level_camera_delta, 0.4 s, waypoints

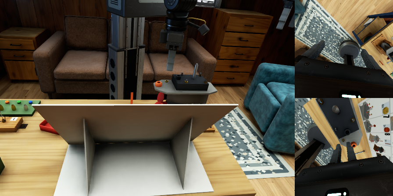R 98 250 609, 0 100 0, -11 0 -99, 18. L 565 116 796, 0 100 0, -80 0 -61, 110. Base. Camera 484, 4 54 84, 100 -8 0

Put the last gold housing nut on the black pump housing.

R497532504500476500500 L500500500 B500500500
